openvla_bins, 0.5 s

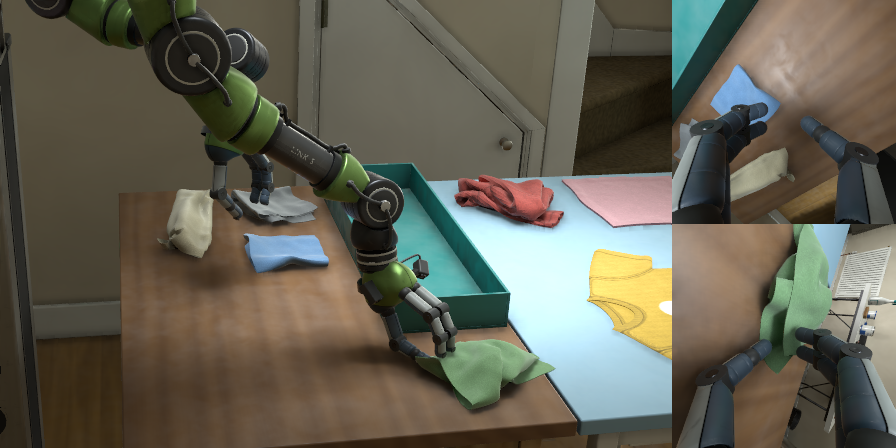R 139 182 1504, 56 80 -20, 51 -52 -68, 26, tips 0 -22 146, 12 20 146, -12 21 146. L -143 -35 1705, 22 88 42, -61 46 -64, 36, tips 0 27 145, 12 -26 147, -12 -26 146. Base. Camera 788, 4 -92 -39

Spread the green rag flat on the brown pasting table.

135 131 123 128 128 128 52 128 128 128 128 128 128 128 128 128 128 128 128 128 128 128 74 128 128 128 128 128 128 128 128 128 128 128 128
